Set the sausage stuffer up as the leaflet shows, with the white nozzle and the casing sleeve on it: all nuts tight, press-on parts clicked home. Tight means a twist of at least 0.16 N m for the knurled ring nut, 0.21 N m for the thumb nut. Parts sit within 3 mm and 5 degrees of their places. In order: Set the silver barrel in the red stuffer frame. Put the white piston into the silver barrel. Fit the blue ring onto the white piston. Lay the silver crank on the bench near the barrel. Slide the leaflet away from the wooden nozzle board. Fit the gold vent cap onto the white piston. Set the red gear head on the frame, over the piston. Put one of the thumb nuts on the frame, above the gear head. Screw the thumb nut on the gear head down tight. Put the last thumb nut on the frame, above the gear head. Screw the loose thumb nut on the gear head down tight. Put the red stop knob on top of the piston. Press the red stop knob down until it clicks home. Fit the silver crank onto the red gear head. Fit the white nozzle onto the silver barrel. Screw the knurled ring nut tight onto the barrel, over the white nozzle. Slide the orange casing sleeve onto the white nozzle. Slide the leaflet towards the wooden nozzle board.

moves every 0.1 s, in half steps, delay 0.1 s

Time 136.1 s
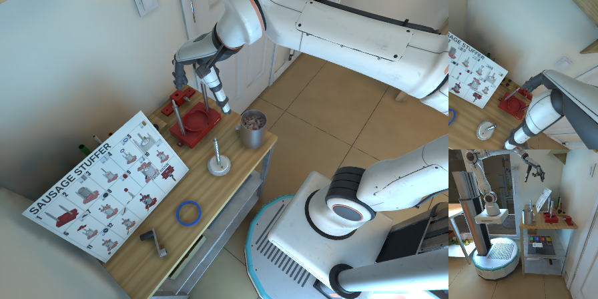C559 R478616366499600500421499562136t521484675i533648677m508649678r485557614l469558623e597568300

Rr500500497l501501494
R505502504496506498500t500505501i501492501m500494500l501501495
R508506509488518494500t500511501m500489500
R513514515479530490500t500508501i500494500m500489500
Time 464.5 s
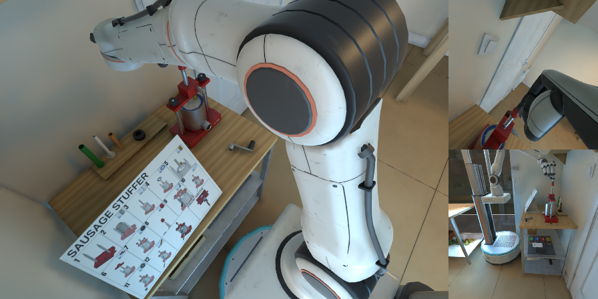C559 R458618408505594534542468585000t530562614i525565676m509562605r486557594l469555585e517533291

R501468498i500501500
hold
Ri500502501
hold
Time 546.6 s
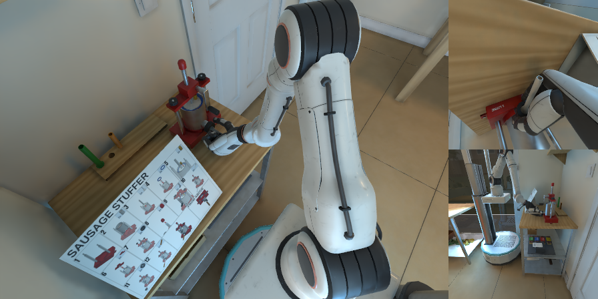C559 R477696398444524579455571446029t522532677i521603679m509562605r486557594l469555584e531555332

R487472483t499496500i500498499
R487472486t498496500i500497499
R480498475
R472526465i500496499
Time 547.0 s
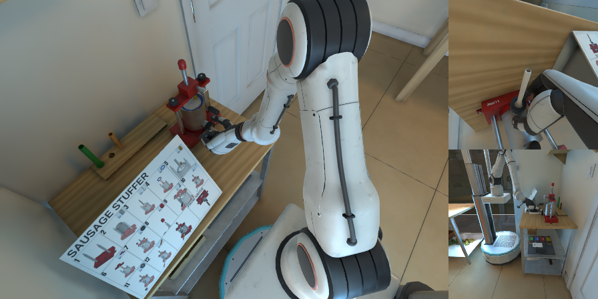C559 R475691395444525579455571446032t522530677i521606678m509562605r486557594l469555584e530551327

R491530483i500499500
R514518513
R523522525t503506499
R521528524t505507499
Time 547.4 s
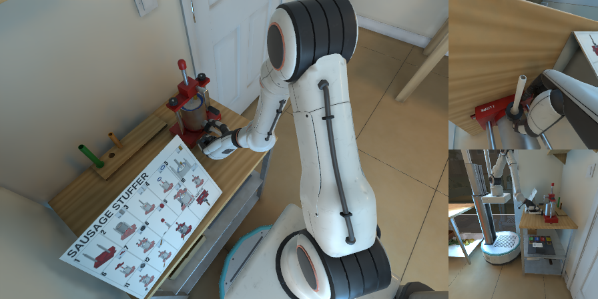C559 R473695393445524580455572447037t518525677i522603678m509562605r486557594l469555584e528554330

R521508524t505509499
R519482518t504510499
R507470504
R491472488t500499500
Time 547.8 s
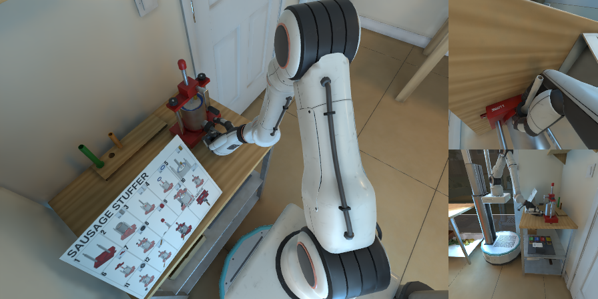C559 R477696398444524579455571446030t523532676i522603678m509562605r486557594l469555584e531555332

R486470485t499497501
R487472486t498497501
R481498473
R471524462i499496500
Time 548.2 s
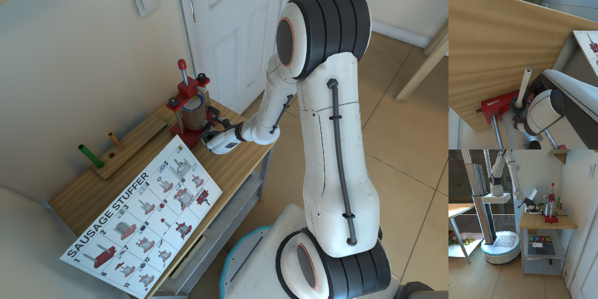C559 R475691395444525579455571446032t522530677i521606678m509562605r486557594l469555584e530551327

R480526470i500499500
R494510487
hold
Rt503507499
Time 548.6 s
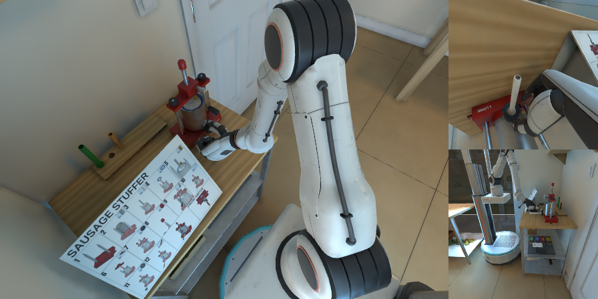C559 R471694390445524580455572447036t519525677i522603678m509562605r486557594l469555584e526552328

R499502497
R503504502t504509499
R514508515t504509499
R522516526t505510499
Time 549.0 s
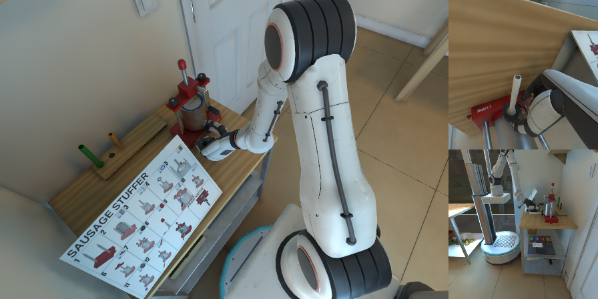C559 R471694390445524580455572447036t519525677i522603678m509562605r486557594l469555584e526553328

R521526528
R519524523t507511499
R520502521t506513499
R515480514
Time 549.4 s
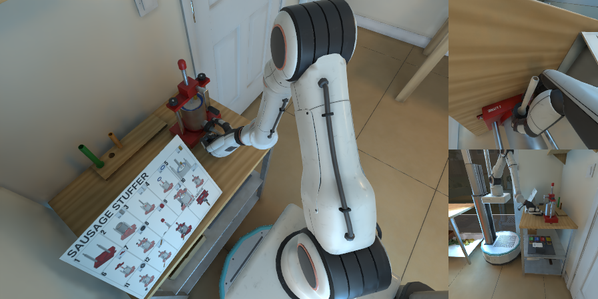C559 R475698397444524580455571447035t522526677i522603678m509562605r486557594l469555584e529556333

R502472497t501507499
R490472485t497496500
R487470486t496493501
R485478482t496493501
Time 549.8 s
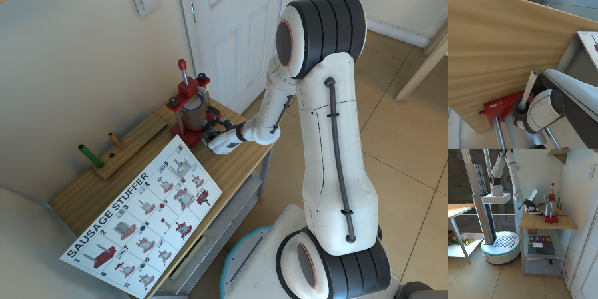C559 R475693397444525579455571446026t525536676i522605678m509562605r486557594l469555584e530553330

R476508470i499496499
R476530470
R497528494i499500500
R518518517t501504499i500501500
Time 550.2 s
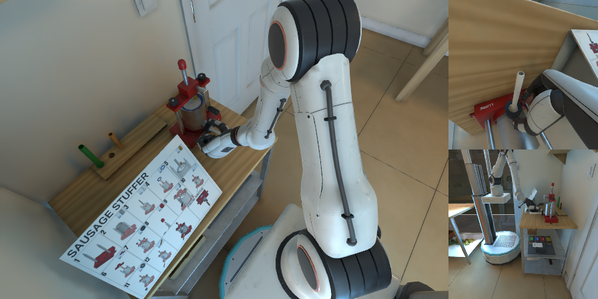C559 R471693392444525579455571446032t521529677i521603678m509562605r486557594l469555584e527552328

R524526526t504507499
R521524524t505508499
R520500521t505509499
R515476514t504509499
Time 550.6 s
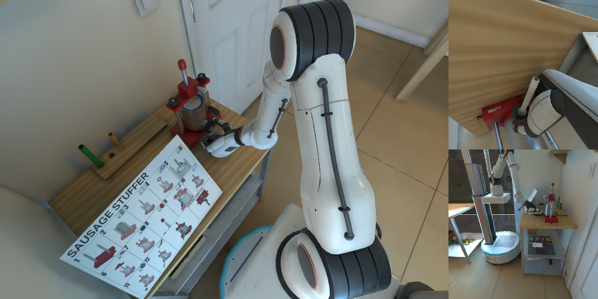C559 R475698397444524580455571447036t520525677i521603678m509562605r486557594l469555584e529557333

R501470498t501503500
R490474485t499498500
R487470486t498497501i500498500
R487478483i500497500
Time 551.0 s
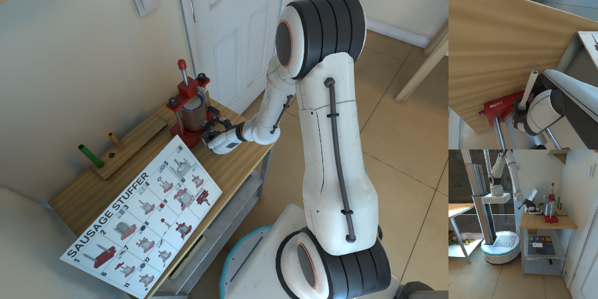C559 R476694397444525579455571446030t523533676i521605678m509562605r486557594l469555584e530553330

R475508467
R475530467i500497500
R497526494i500499500
R518518520
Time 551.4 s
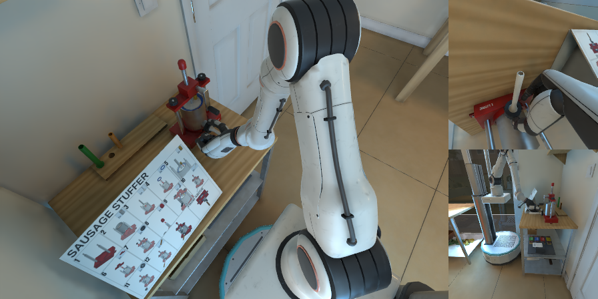C559 R471694392445525580455571447035t520526677i521603678m509562605r486557594l469555584e527552328

R523526527t503507499i500501500
R516524521505500496500t504508499
R507500508519500483500t505509499
R499482497525500477500t504510499
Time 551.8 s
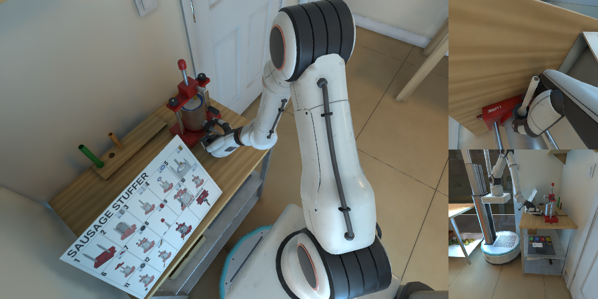C559 R474698397445523580455573448037t520525677i521603678m509562605r486557594l469555584e528557332

R500484493515500486500i500499500
R500494496t499505499
Rt498504499
hold
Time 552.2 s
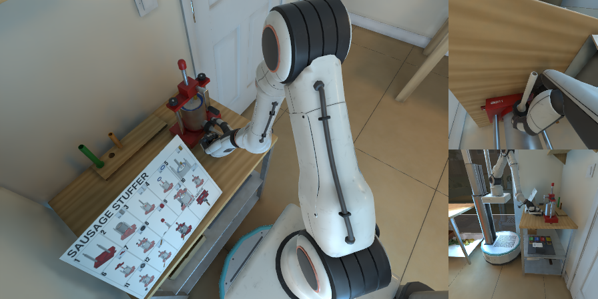C559 R474695397447519582463583457030t524531676i522603678m509562605r486557594l469555584e525554329

Rt498500500i500496500
R501496498t498499500i500495500
R501494498t498499500i500495500
R501494498t498499500i500495500
Rt500510499i501490498m500500499r500500499l501500499
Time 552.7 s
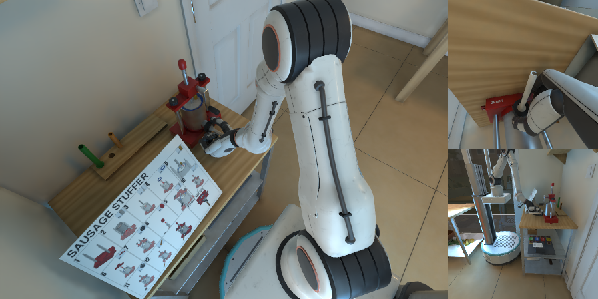C559 R474695397447520582463582457030t522530676i522600678m509562605r486557594l469555584e525553329

Rt501524495i503476493m500500496r500500496l501501497
Rt503536490i505464488m500500495l501501496
Ri505464488m500500495r500500496l501501496
Rt502536489i505463487m500500496r500500496l501501496
